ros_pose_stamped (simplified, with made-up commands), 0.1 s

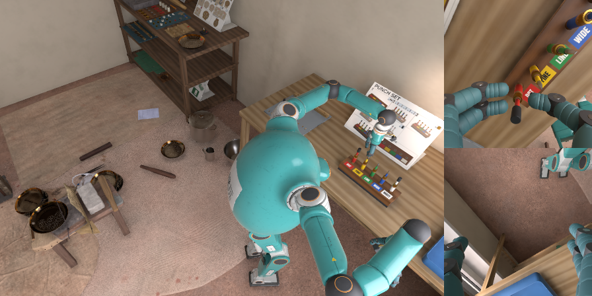R 277 -403 238, 0 0 -100, 0 100 0, 126, tips 0 -75 146, 12 74 147, -12 74 147. L 478 165 162, 3 4 -100, -41 -91 -5, 22, tips 0 20 129, 12 -19 131, -12 -19 131. Base. Camera -325 -768 1306, 5 66 -75, 100 -8 0
right_pose: {position: {x: 0.2773, y: -0.4025, z: 0.2384}, orientation: {x: -0.001, y: -1.000, z: -0.002, w: 0.000}}
right_gripper: {position: 0.1261}
right_thumb: {thumb_x: 0.0000, thumb_y: -0.0749, thumb_z: 0.1456}
right_index: {index_x: 0.0115, index_y: 0.0736, index_z: 0.1467}
right_middle: {middle_x: -0.0115, middle_y: 0.0736, middle_z: 0.1467}
left_pose: {position: {x: 0.4778, y: 0.1654, z: 0.1622}, orientation: {x: -0.977, y: 0.212, z: -0.010, w: 0.024}}
left_gripper: {position: 0.0216}
left_thumb: {thumb_x: 0.0000, thumb_y: 0.0200, thumb_z: 0.1294}
left_index: {index_x: 0.0115, index_y: -0.0185, index_z: 0.1308}
left_middle: {middle_x: -0.0115, middle_y: -0.0189, middle_z: 0.1309}
base: {forward: 0.0000, left: 0.0000, turn_left: 0.000}

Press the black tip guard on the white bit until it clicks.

right_pose: {position: {x: 0.2773, y: -0.4026, z: 0.2382}, orientation: {x: -0.001, y: -1.000, z: -0.001, w: 0.001}}
left_pose: {position: {x: 0.4554, y: 0.2143, z: 0.1552}, orientation: {x: -0.977, y: 0.211, z: -0.005, w: 0.026}}
left_gripper: {position: 0.0215}
left_thumb: {thumb_x: 0.0000, thumb_y: 0.0201, thumb_z: 0.1302}
left_index: {index_x: 0.0115, index_y: -0.0187, index_z: 0.1310}
left_middle: {middle_x: -0.0115, middle_y: -0.0184, middle_z: 0.1313}
